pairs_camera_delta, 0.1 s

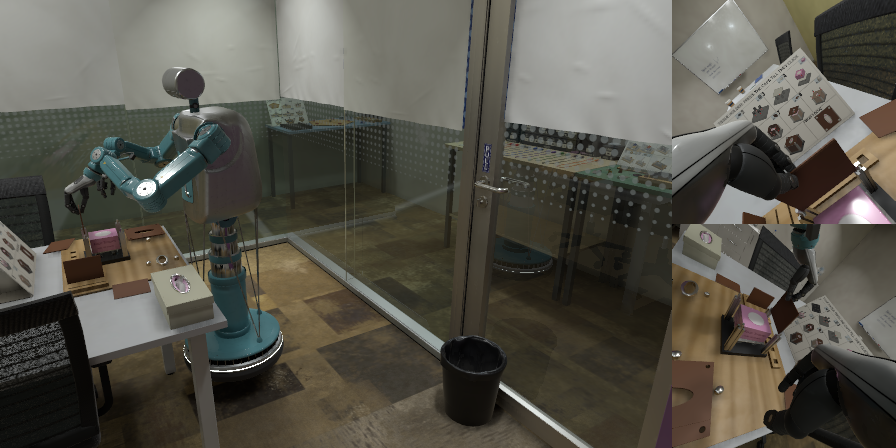R -993 -132 2100, 1 94 33, -27 32 -91, 17, tips 15 24 124, 15 69 125, 6 44 74. L -965 -52 1809, -5 93 36, 85 -15 50, 0, tips 15 -40 124, 21 -53 126, 4 -54 125. Base. Camera 1517, -2 -94 -34

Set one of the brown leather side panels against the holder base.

R: position x=+0 y=+0 z=+0 grip=-1 thumb thumb_x=+0 thumb_y=-1 thumb_z=+0 index index_x=+0 index_y=+0 index_z=+0 middle middle_x=+0 middle_y=+0 middle_z=+0 | L: position x=+0 y=+6 z=+2 thumb thumb_x=+2 thumb_y=-20 thumb_z=-8 index index_x=-1 index_y=+14 index_z=-6 middle middle_x=+1 middle_y=+6 middle_z=-3
